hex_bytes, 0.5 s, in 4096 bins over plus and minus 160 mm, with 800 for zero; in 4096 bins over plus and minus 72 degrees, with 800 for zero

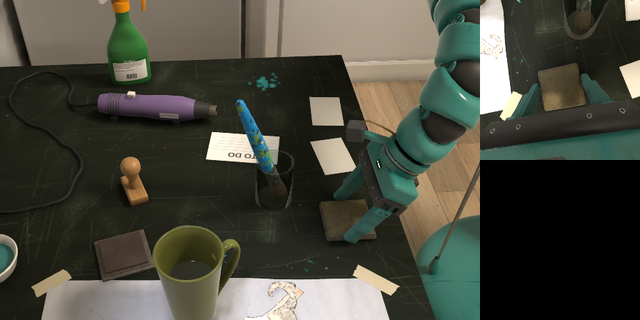R 171 685 617, -50 87 -3, -7 0 100, 75. Camera 1457, 0 68 73, 100 0 0

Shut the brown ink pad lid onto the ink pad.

B8479C5018297FD7C4666
